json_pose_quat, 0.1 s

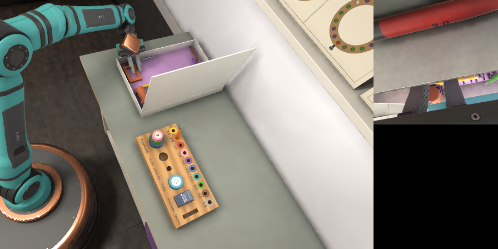R 687 95 803, -17 -68 -72, 97 -24 0, 19. Camera 230 -516 1743, 43 25 -87, 74 -64 18
{"arm": {"position": [0.687, 0.095, 0.803], "rotation": [0.232, 0.729, 0.572, -0.296], "gripper": 0.019}}

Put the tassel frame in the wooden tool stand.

{"arm": {"position": [0.687, 0.094, 0.803], "rotation": [0.230, 0.730, 0.573, -0.294], "gripper": 0.000}}
